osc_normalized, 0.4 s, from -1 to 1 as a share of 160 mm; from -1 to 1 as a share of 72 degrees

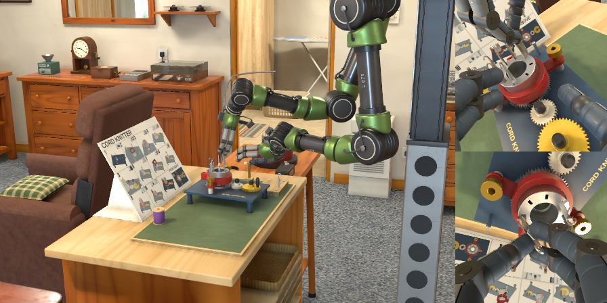R 582 -47 191, 22 17 -96, -48 88 5, 0, tips 0 -5 144, 12 7 148, -12 4 145. L 483 -19 173, 87 -28 -41, -46 -76 -46, 52, tips 0 35 146, 12 -34 147, -12 -34 147. Base. Camera -162 1936 795, 33 -90 -28, -94 -34 -1

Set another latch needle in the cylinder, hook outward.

[-0.011, 0.003, -0.012, -0.003, 0.000, -0.044, 0.99, 0.000, 0.000, 0.000, 0.000, 0.000, 0.000, 0.000, 0.000, 0.000, 0.000, 0.007, 0.003, 0.000, 0.002, -0.003, 0.18, 0.000, 0.000, 0.000, 0.000, 0.000, 0.000, 0.000, 0.000, 0.000, 0.000, 0.000, 0.000]
